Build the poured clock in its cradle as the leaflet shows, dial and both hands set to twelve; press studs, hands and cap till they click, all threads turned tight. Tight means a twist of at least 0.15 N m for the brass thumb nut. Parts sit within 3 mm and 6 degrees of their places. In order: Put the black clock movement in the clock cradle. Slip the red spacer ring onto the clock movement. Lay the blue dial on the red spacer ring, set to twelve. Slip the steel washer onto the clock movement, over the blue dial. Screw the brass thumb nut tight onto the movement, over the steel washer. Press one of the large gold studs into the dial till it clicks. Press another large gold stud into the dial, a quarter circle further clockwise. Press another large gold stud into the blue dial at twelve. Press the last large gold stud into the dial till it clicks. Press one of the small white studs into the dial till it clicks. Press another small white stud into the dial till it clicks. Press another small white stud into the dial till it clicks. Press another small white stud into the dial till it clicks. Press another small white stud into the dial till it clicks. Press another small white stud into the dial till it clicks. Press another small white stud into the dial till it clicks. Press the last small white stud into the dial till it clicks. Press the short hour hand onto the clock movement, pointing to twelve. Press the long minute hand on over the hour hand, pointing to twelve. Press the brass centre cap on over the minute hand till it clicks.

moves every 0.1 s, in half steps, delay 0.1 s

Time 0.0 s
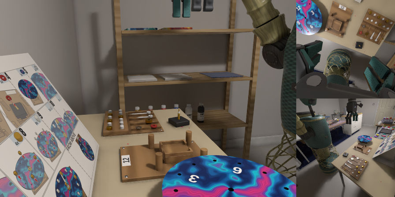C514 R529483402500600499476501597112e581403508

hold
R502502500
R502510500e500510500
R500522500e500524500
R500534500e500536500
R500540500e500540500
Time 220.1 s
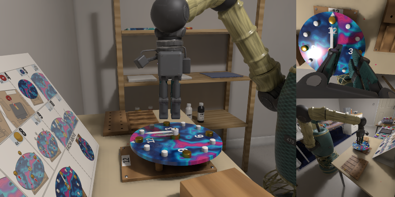C514 R513542388500600500509500600028e574459485

R474500601502536500500e520482561
R476504600502536500500e521484557
R474506601500538500500e521486555
R474508601500538500500e521488553
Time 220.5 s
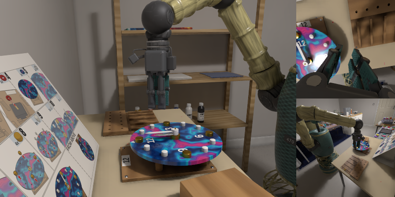C514 R507542410500600500536500593028e578455499

R474510601502538500500e520490549
R474512599502536501500e519492545
R474514599502536501500e518494543
R474516599502538500500e518496541
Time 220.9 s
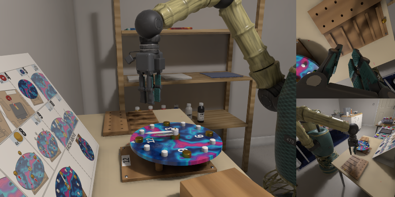C514 R501545432500600500561500579028e583453511

R473518597502538500500e515496538
R475520596502536500500e515496536
R476522598500536502500e514498532
R476528592500538502500e510500526
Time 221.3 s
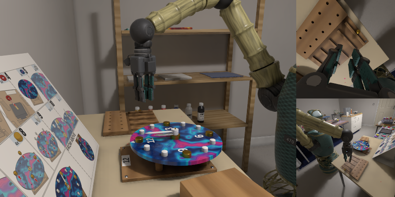C514 R495549453500600500581500559028e586452520

R479530585502538500500e507500519
R483530568502538500500e504500507
R487530550502538501500e503498495
R492526529502536501500
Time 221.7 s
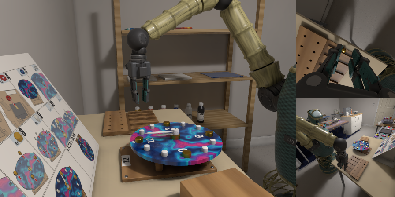C514 R491556470500600499594500534028e587452525

R496518511502534501500
R500508502500522500500
hold
hold
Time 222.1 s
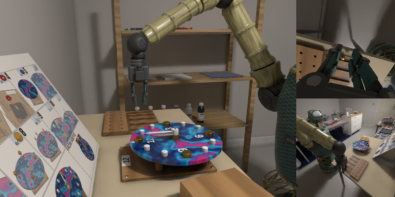C514 R490559473500600500599500514028e588451521

hold
hold
R500500500
R500504500500500500496
R498510499
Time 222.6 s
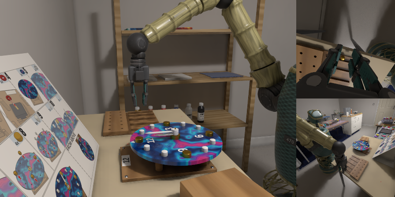C514 R490559473500600500599500515028e588451521

R497516497
R497520497
R500518498
R500516500
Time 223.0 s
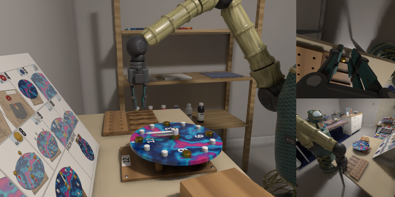C514 R489562472500600500599500514024e586452520

R500512500
R500508500
hold
hold
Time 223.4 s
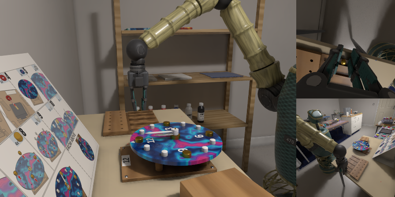C514 R489565472500600500599500514024e585452519

R500500500500500500484
hold
hold
hold
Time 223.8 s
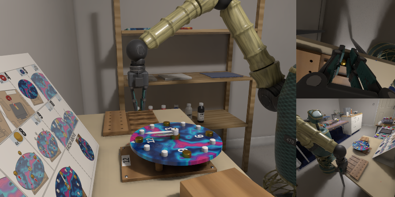C514 R489565472500600500599500515012e585453520

R502496500
R501484498e505498505
R503470493e509494502
R507456470e515488486
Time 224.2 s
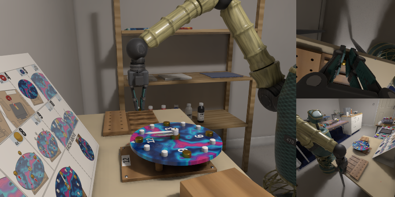C514 R489563472500600500599500514012e585452520

R515446441e519484469
R522446419e521484456
R526452408e517486449
R528464401e513488443
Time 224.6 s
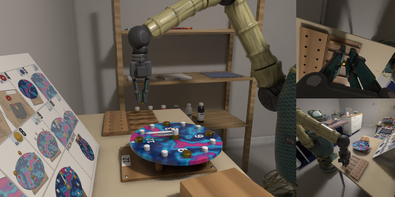C514 R493552459500600500599500515012e589449514

R529468397500500500500e511490442
R529472397e509492442
R528474399e509496440
R527478397e508498439
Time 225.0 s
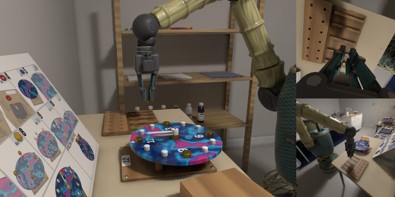C514 R499545437500600500599500515012e592447501

R529480397e506500439
R529482397e506502437
R529484395e505504435
R529488395e505508435
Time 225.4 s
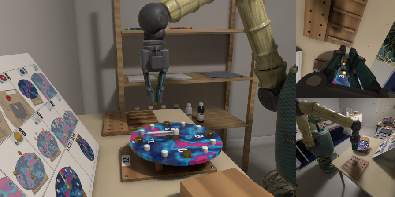C514 R506541414500600500599500515012e594446487

R529490395e505510433
R528496399e503512436
R527502403e502514438
R522512419e500514447
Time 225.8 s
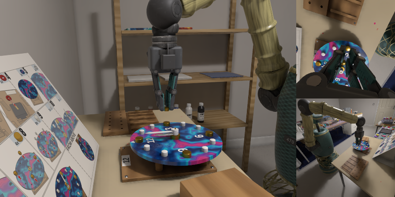C514 R512540392500600500599500515012e596449472

R518516438e499514459
R510518465e496510476
R504516483e495506489
R503510495
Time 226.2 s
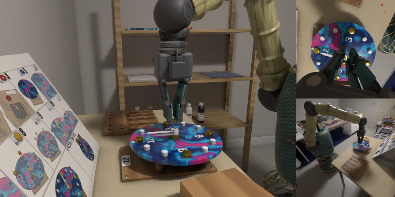C514 R515543380500600500599500515012e596452463

R502504500
hold
hold
R498502499
R497504497
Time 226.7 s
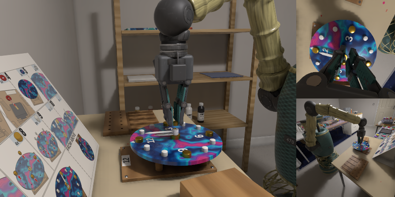C514 R515544380500600500599500515012e595452462

R500506498
R500506500
R500504500
R500504500
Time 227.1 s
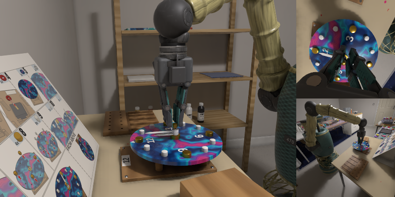C514 R515545379500600500599500515012e595452462

hold
hold
R500502498
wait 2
R501504498
R503504497
R504502499
